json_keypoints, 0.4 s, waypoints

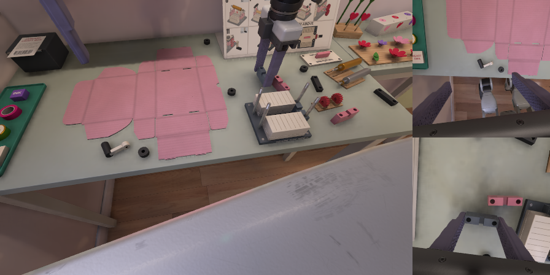R 515 -347 34, 0 0 -100, -99 13 0, 65. L 420 135 245, 0 0 -100, 0 -100 0, 128. Base. Head -20 57. Camera 136 -24 387, 51 -18 -84, -33 -94 0
{"right": {"points": [514.5, -346.6, 153.7, 556.9, -352.8, 33.8, 472.2, -341.5, 33.7]}, "left": {"points": [419.7, 135.1, 365.2, 419.7, 61.1, 245.2, 419.6, 209.1, 245.2]}, "base": [0.0, 0.0, 0.000], "head": [-0.340, 0.995]}

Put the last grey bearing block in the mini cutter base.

{"right": {"points": [433.8, -288.2, 259.0, 471.7, -293.7, 139.1, 397.3, -281.0, 138.8]}, "left": {"points": [419.4, 135.3, 365.3, 419.4, 61.3, 245.3, 419.3, 209.3, 245.2]}}
